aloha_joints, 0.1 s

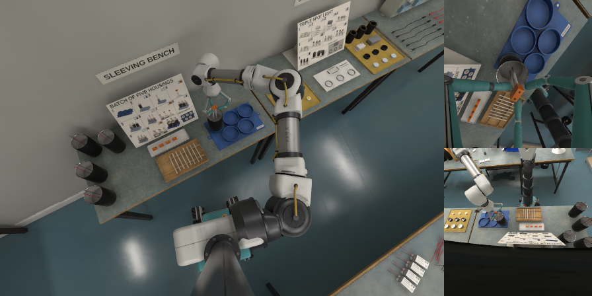R joints 103 22 -118 81 114 -77 -145, 608 -123 195, -20 -3 -98, -94 -27 20, 28, tips 0 -20 168, 18 10 168, -18 10 168. Torso joints 439. Base. Camera 37 -20 1158, 35 -9 -93, -24 -97 0
[1.791, 0.383, -2.065, 1.410, 1.991, -1.348, -2.536, 0.16, 0.000, -0.020, 0.168, 0.018, 0.010, 0.168, -0.018, 0.010, 0.168, 0.439, 0.000, 0.000, 0.000]

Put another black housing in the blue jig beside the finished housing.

[1.795, 0.384, -2.062, 1.410, 1.994, -1.354, -2.536, 0.16, 0.000, -0.020, 0.168, 0.018, 0.010, 0.168, -0.018, 0.010, 0.168, 0.439, 0.000, 0.000, 0.000]
